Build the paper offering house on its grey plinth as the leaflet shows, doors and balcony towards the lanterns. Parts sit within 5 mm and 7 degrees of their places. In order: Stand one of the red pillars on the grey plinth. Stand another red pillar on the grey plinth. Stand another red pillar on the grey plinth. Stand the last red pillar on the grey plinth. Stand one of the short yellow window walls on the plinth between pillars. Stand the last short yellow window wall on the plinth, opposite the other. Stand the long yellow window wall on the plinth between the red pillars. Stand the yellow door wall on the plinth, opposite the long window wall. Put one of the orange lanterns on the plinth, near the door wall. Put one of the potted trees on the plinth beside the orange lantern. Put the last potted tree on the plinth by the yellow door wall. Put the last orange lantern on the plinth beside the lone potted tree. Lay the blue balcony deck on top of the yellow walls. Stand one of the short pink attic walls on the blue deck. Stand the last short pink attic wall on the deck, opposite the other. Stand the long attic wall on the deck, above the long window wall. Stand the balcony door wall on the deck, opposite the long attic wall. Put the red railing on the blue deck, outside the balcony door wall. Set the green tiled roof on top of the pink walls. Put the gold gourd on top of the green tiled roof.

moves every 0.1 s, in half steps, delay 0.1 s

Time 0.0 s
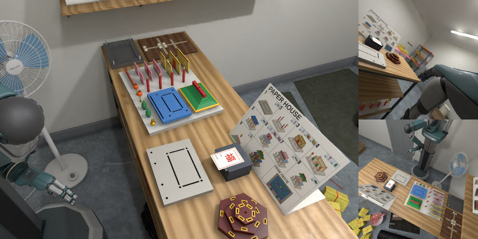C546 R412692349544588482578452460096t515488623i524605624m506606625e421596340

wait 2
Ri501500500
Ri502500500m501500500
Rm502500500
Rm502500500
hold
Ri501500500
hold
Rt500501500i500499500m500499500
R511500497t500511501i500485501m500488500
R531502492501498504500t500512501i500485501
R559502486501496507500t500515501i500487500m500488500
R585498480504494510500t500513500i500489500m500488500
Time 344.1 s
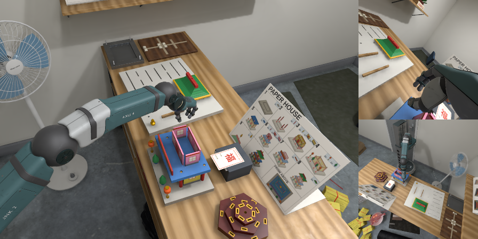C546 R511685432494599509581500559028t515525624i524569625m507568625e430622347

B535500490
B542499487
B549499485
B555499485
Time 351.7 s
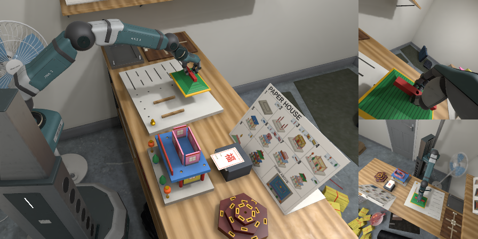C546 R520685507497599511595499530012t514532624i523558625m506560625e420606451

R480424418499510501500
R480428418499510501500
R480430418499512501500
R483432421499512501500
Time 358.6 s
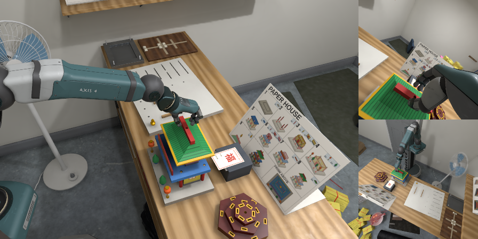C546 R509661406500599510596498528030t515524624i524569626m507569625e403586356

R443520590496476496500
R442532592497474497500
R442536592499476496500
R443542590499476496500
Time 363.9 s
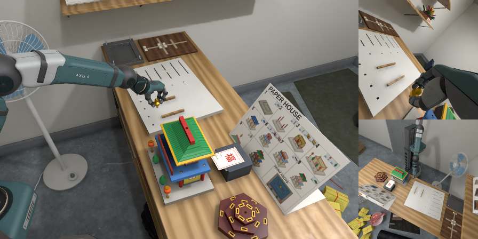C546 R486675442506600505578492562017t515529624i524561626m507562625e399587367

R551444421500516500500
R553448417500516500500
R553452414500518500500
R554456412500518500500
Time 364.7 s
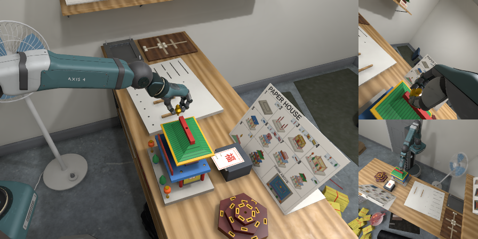C546 R507656407507600504591493540017t515529624i524561626m507562625e401584354

R521526465
R509522483
R503510494500502500500
R500500497
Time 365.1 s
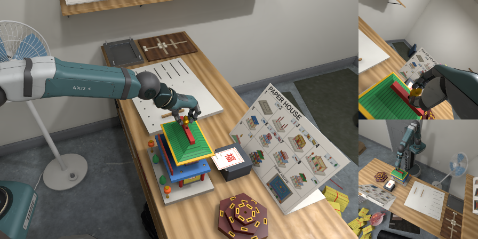C546 R511659400507600503593492537017t515529624i524561626m507562625e403585353

hold
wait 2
R501500501
R504502501501502504500t502505499
R504502501500504506500
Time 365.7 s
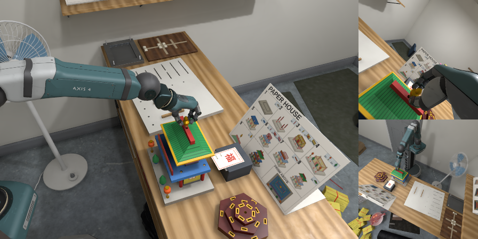C546 R511659400507600503593492536017t515529624i524561626m507562625e403585354

R503502500501504504500
R500504500
R500506500
R500508500
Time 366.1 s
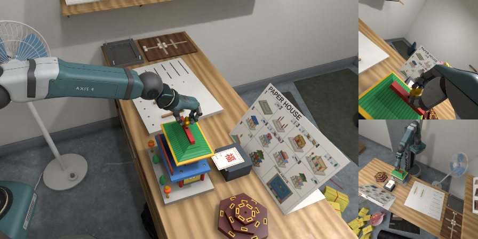C546 R512660400504600504594495534018t516529624i524561626m507562625e404586354

R500508500
hold
R500502500
hold
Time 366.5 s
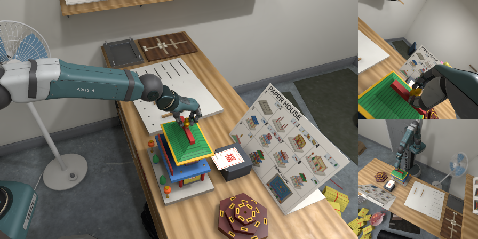C546 R512661400504600504594495534018t516529624i524561626m507562625e404586354

hold
R500508500
R500516500
R500514500
hold
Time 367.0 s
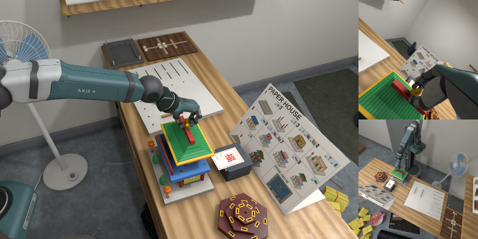C546 R512664400504600504594495534018t516529624i524561626m507562625e405587354

hold
hold
Rt500503500i500498500m500499500
Rt500499500i500499500m500499500
Rt500498500i500502500m500502500
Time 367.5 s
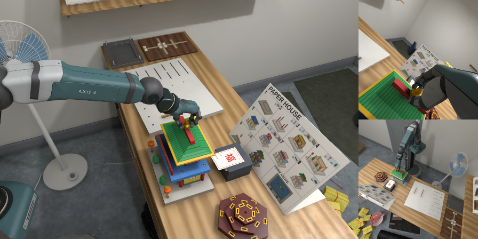C546 R512664400504600504594495534018t515529625i525561626m507562625e405587354

Rt500496500i500505500m500505500
Rt500494500i500510500m500508500
Rt500496500i499508500m500506500
Rt500499500i499504500
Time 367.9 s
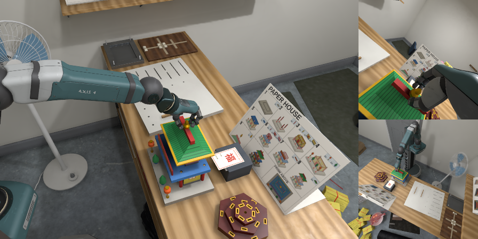C546 R512664400504600504594495534030t515524625i525568626m507568625e405587354

hold
hold
hold
R500488500
R500468500
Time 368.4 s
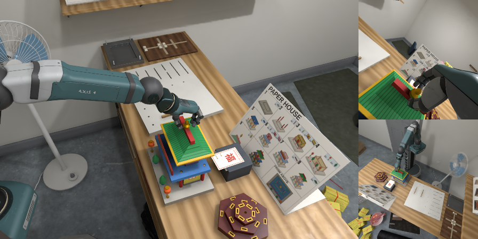C546 R512663400504600504594495534032t515524625i524570626m507570625e405586354

R490448496
R472436489
R448434479t500490500i500510500m500510500
R422446467t500485500i500514500m500514500
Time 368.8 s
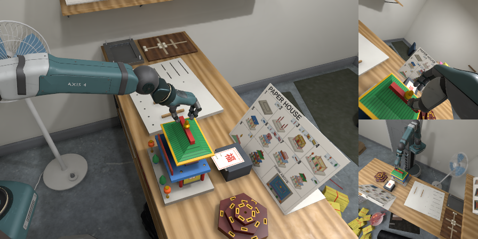C546 R506651398505600504594494534035t515522625i524572626m507572625e397582351

R408458462500502503500
R404466460i500506499
R417474464
R435482472
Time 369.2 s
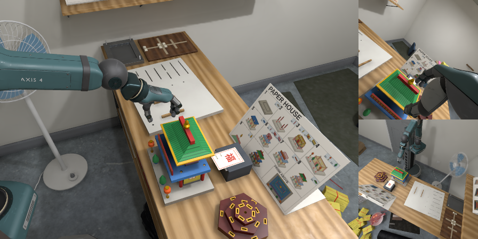C546 R487643390504600504594494533060t515509625i524584625m507584625e378575344

R460490483499500501500
R484496493
hold
hold
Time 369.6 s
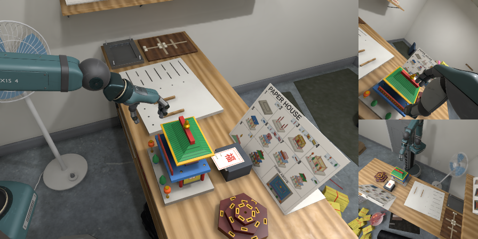C546 R482642388504600504594495533060t515509625i524584625m507584625e373574341

hold
hold
R500500500
hold
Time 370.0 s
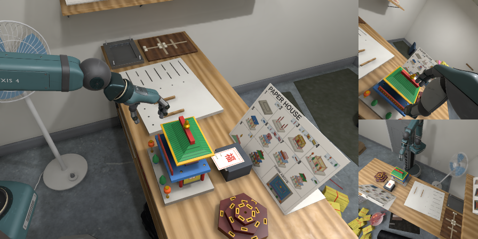C546 R482642388504600504594495533060t515509625i524584625m507584625e373574342

hold
hold
hold
hold
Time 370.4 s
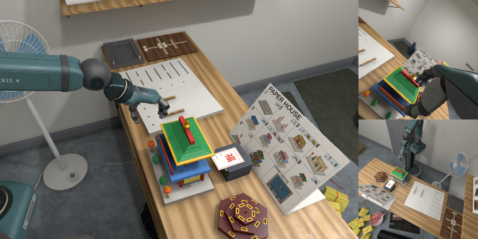C546 R482642388504600504594495533060t515509625i524584625m507584625e373574342

done
